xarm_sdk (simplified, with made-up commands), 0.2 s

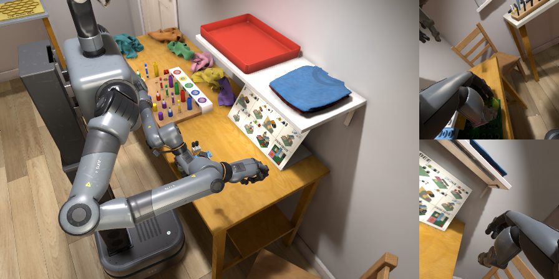R 419 -412 217, 47 -6 -88, 87 -15 47, 44, tips 17 16 124, 26 77 125, 6 77 125, -13 40 67. L 255 -205 32, -1 -1 -100, -40 92 -1, 23, tips 17 -28 123, 25 -68 124, 6 -68 124, -14 -42 57. Base. Camera 20 -904 1045, 29 63 -72, 91 -42 1
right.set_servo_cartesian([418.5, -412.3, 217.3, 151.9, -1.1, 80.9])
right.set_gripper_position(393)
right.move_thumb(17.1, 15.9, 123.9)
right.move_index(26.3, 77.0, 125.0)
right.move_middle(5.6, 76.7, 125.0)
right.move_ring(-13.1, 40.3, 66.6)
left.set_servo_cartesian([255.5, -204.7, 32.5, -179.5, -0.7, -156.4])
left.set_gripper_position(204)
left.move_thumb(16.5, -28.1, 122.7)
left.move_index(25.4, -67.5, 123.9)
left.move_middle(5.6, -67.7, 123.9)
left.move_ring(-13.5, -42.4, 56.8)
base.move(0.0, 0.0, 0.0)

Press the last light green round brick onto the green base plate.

right.set_servo_cartesian([418.7, -412.4, 217.2, 151.9, -1.2, 80.8])
right.set_gripper_position(397)
right.move_thumb(17.2, 16.0, 123.9)
right.move_index(26.6, 77.0, 125.0)
right.move_ring(-13.2, 40.6, 66.0)
left.set_servo_cartesian([255.9, -203.9, 23.4, -179.4, -0.9, -156.4])
left.set_gripper_position(75)
left.move_thumb(20.5, -53.2, 113.7)
left.move_index(24.6, -55.1, 120.3)
left.move_middle(5.6, -53.8, 118.0)
left.move_ring(-13.5, -43.1, 56.1)
